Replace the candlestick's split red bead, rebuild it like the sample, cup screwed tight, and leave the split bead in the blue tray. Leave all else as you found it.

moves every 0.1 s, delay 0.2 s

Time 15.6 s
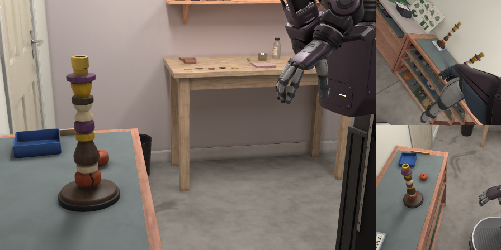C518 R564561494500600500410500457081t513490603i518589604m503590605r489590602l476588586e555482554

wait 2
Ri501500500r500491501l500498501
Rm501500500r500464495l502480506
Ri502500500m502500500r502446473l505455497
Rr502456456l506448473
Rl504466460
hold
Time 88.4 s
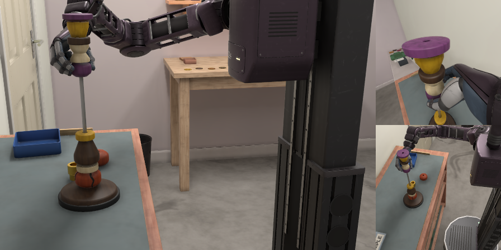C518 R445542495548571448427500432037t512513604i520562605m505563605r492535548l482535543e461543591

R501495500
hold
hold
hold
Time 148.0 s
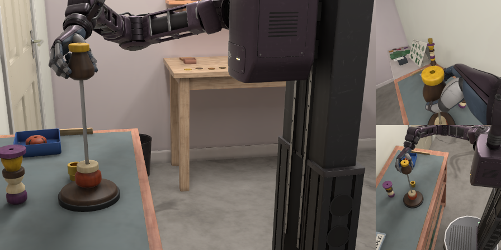C518 R445550495548571449427500432050t513507605i520570605m505570605r492535548l482534544e462541594

R502523499
R502523500
R501525500
R501532499e506512503
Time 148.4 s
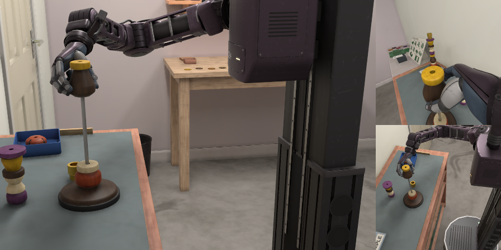C518 R445560495548572449427500431050t513507605i520570605m505570605r492535548l482534544e464546595

R501538499
R501543499
R501543499
R501543499
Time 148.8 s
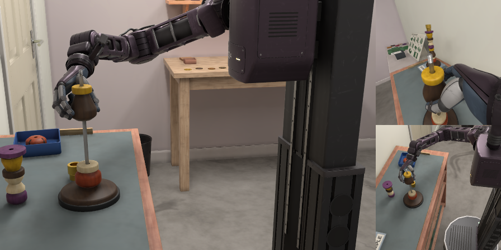C518 R445574495548572449427500431050t513507605i520570605m505570605r492535548l482534544e466552595

R501541500
R501534500
R501525499500501500500
R502515499
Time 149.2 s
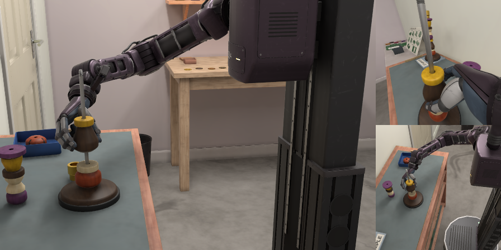C518 R445592495548571449427500431050t513507605i520570605m505570605r492535548l482534544e470560594

R502509499t500514499i500493500m500493499r500501499l500501499
R501504500t500505500i500498500m500497500l500501500
Rt500499500i500501500m500501500r500499500l500500501
Rt500497500i500503500m500503500r500499501l500499501
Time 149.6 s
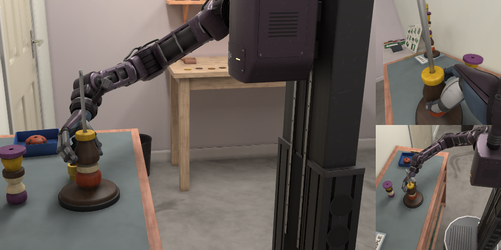C518 R445595495548571449427500432051t513507605i520570606m505570605r492535547l482535543e471562593

Rt500495500i500505500m500505500
Rt500489500i500512500m500512500r500500503l501499502
Rt500492500i500509500m500509500l500499503
Rt500496500r499501504
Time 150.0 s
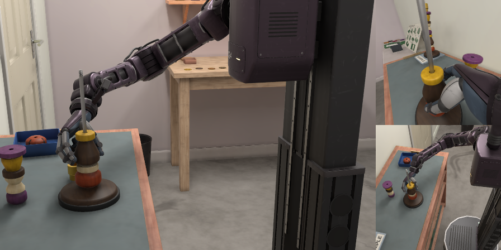C518 R445596495548571449427500432069t513498605i520579606m505579605r492534550l482533545e471562594

Rr500500504
Rr500499504l501500501
R501500499l501500501
Rl501500501
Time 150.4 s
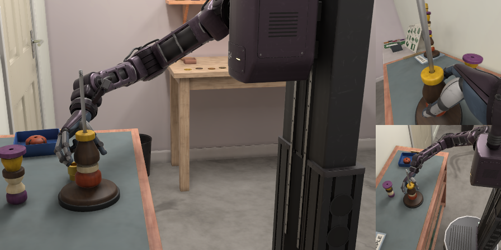C518 R445595495548571449427500432073t512496605i520582606m505582605r492534554l482533547e471562594

Rr500500501l500500501
R500499500l500500502
R498498503
R493495507
R486491515
R479489522t500504500i500496500m500495500
